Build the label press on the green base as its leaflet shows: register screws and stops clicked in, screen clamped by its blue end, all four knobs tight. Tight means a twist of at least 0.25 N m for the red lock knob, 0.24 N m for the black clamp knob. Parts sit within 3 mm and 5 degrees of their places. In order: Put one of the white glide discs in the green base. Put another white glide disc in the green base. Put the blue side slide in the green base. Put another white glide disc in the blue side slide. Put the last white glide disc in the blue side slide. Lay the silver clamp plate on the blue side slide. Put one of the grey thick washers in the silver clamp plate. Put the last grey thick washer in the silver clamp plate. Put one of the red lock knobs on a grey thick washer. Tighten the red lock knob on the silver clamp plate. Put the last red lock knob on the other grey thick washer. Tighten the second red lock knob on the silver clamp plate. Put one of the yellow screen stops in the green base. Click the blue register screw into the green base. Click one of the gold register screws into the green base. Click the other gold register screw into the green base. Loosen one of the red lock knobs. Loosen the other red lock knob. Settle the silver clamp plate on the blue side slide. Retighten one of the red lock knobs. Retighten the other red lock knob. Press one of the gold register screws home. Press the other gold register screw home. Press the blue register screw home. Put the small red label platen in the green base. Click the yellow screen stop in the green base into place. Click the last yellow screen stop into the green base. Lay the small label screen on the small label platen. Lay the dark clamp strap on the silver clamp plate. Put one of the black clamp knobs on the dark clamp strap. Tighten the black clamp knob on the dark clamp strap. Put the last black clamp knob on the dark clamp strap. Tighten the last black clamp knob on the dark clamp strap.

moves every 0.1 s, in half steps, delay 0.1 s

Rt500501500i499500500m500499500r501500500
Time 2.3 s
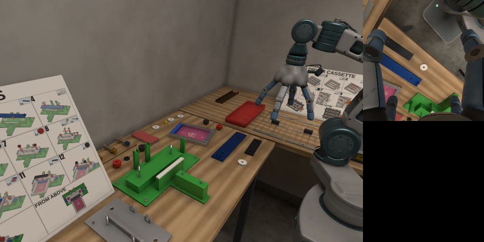C526 R595577441500600500436500423160t500407658i593500658m500593658r407500658e658531412

R500498500t500512500i488500500m500488500r512500500
R500494500
R500494500t500511499i489500499m500489499r511500499
Rt500511499i490500499m500490499r510500499
Rt500512500i489500500m500489500r511500500
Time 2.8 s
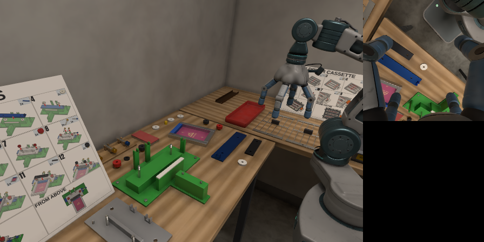C526 R595576441500600500436500423140t500421657i580500658m500580658r420500658e657531412

Rt500512500i488500500m500488500r512500500
Rt500513500i488500500m500488500r512500500
R500496500t500512500i488500500m500488500r512500500
R500486500t500512500i488500500m500488500r512500500e500488500
R500472500t500512500i488500500m500488500r512500500e500470500
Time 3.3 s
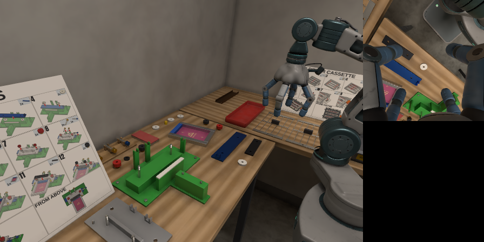C526 R595575441500600500436500423102t500441657i562500658m500562658r438500658e657530412

R500458500t500512500i488500500m500488500r512500500e500458500
R500448500t500512500i488500500m500488500r512500500e497456501
R500448500t500512500i488500500m500488500r512500500e497458501
R500456500t500512500i488500500m500488500r512500500e499458502
R500462500t500512500i487500500m500487500r513500500e500458500
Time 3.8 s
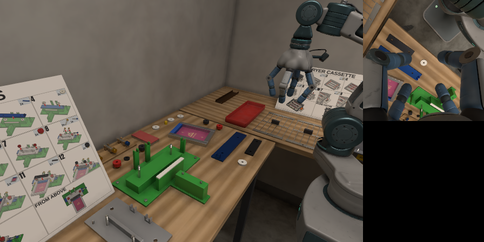C526 R595563441500600500436500423065t500460657i545500658m500545658r455500658e657521412

R500472500t500505500i487500500m500487500r513500500e504458498
Rt500504500i494500500m500494500r506500500
Rt500502500i495500500m500495500r505500500
Rt500507498i492500497m500492497r508500497
Rt500501499i498500499m500498499r502500499
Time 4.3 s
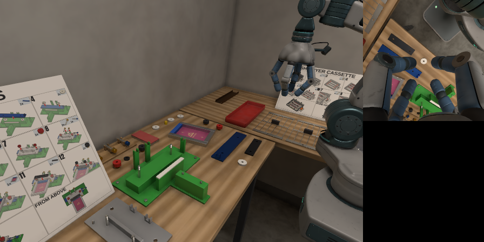C526 R595559441500600500436500423042t500470657i531500658m500531658r469500658e657513412

Rt500499500
Ri502500501m500502501r498500501
R491510503t500499501
R468532508
R445562512
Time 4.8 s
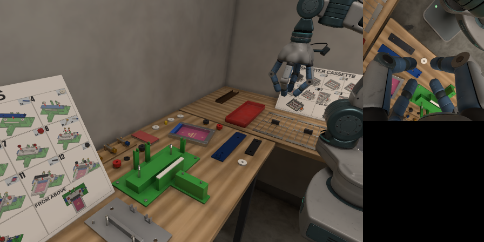C526 R593560442500600500436500423040t500470657i530500657m500530657r470500657e657513412

R425592513
R417620511
R418642502
R431652493
R448650485
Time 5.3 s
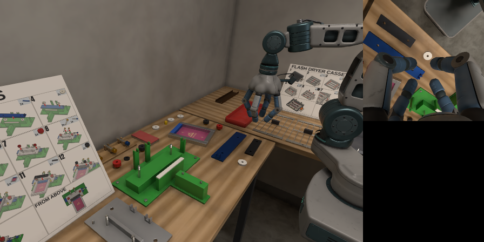C526 R573590444501600500436500423040t500470658i530500657m500530657r470500657e641510418

R466638478
R484616477e441506521
R496588481
R501554487
R500524493
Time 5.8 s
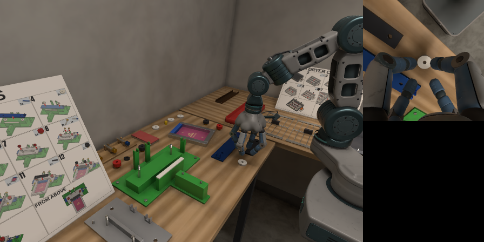C526 R567621439501600500436500423040t500470658i530500657m500530657r470500657e622511424

hold
hold
hold
R498514499
R497530501
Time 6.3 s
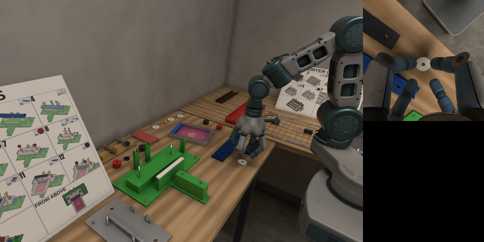C526 R567623438500600500436500423040t500470657i530500657m500530657r470500657e621511424

R497534501
R498528499
R498522499
R500516500
R500510500
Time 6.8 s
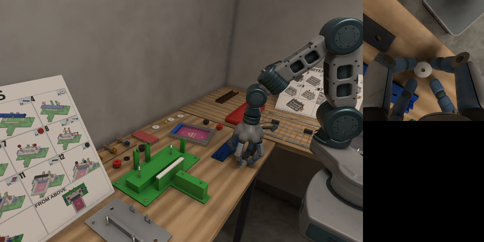C526 R566631438500600500436500423040t500470658i530500657m500530657r470500657e614512426

R500506500
R500504500
hold
hold
Rt500505500i496500500m500496500r504500500
hold
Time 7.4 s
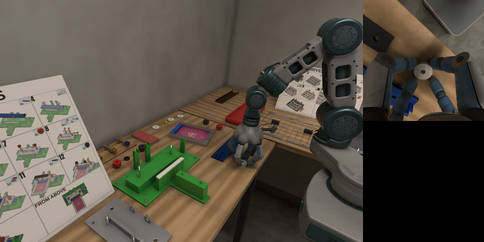C526 R567632438500600500436500423040t500470658i530500657m500530657r470500657e613513426

Rt500505500i496500500m500496500r504500500
Rt500505500i496500500m500496500r504500500
Rt500505500i496500500m500496500r504500500
Rt500505500i496500500m500496500r504500500
Rt500505500i496500500m500496500r504500500
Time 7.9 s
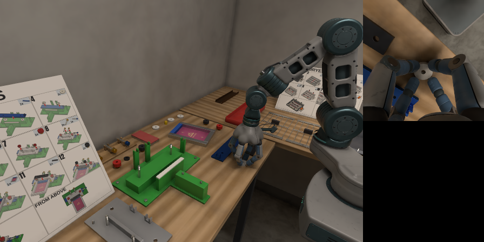C526 R567632438500600500436500423026t500479658i524500657m500524657r476500657e613513426

Rt500505500i496500500m500496500r504500500
Rt500506500i496500500m500495500r504500500
Rt500506499i496500500m500495500r505500500
Rt500506500i496500500m500501500r505500500
Rt500501499i496500500m500500499r499500500
